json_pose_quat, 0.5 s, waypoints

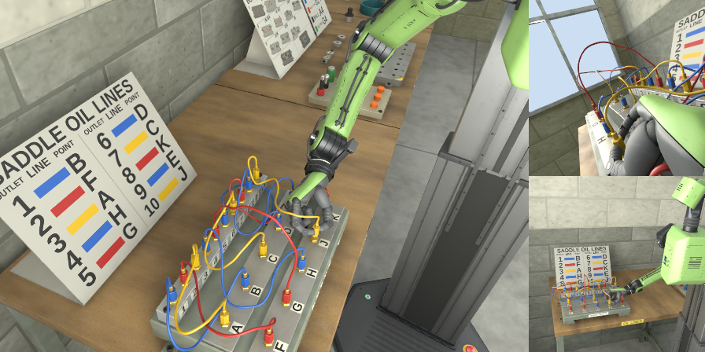R 344 -258 82, 52 66 -53, 83 -53 15, 1, tips 19 35 106, 18 58 108, 7 45 63, -10 43 55. Base. Camera 859 -60 706, -64 -41 -65, -55 83 3
{"arm": {"position": [0.344, -0.258, 0.082], "rotation": [0.171, -0.750, -0.452, -0.452], "gripper": 0.001, "thumb": [0.019, 0.035, 0.106], "index": [0.018, 0.058, 0.108], "middle": [0.007, 0.045, 0.063], "ring": [-0.010, 0.043, 0.055]}, "base": [0.000, 0.000, 0.000]}

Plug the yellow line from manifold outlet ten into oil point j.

{"arm": {"position": [0.342, -0.260, 0.077], "rotation": [0.116, -0.793, -0.494, -0.338], "gripper": 0.000, "thumb": [0.020, 0.054, 0.095], "index": [0.023, 0.038, 0.096]}}
